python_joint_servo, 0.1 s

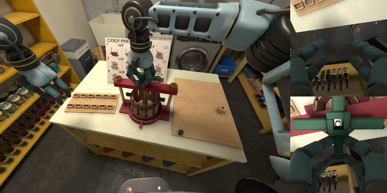R joints 117 15 -102 83 -64 89 1, 470 -13 1117, 0 -1 -100, -43 -90 1, 10, tips 19 -13 130, 19 13 130, -19 13 130, -19 -13 130. L joints 104 69 -85 112 -79 105 -70, 422 300 1105, 0 0 -100, -40 -91 0, 43, tips 19 30 131, 19 -30 131, -19 -29 131, -19 29 131. Torso joints 726. Base. Head -4 50. Camera 131 -4 1421, 64 -5 -77, -7 -100 0
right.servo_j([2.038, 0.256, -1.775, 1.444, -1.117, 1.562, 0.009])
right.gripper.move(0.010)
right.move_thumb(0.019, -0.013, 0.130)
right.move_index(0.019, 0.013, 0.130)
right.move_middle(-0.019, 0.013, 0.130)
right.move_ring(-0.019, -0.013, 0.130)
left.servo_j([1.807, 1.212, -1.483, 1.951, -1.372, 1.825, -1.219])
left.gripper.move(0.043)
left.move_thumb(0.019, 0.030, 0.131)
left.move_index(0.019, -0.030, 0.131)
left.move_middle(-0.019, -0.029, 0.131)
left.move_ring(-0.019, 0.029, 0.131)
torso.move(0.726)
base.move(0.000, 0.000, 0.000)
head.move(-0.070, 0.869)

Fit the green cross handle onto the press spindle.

right.servo_j([2.047, 0.253, -1.789, 1.449, -1.115, 1.551, 0.010])
right.gripper.move(0.000)
right.move_thumb(0.019, 0.003, 0.123)
right.move_index(0.019, -0.014, 0.114)
right.move_middle(-0.019, -0.014, 0.114)
right.move_ring(-0.019, 0.014, 0.115)
left.servo_j([1.807, 1.213, -1.483, 1.953, -1.372, 1.825, -1.219])
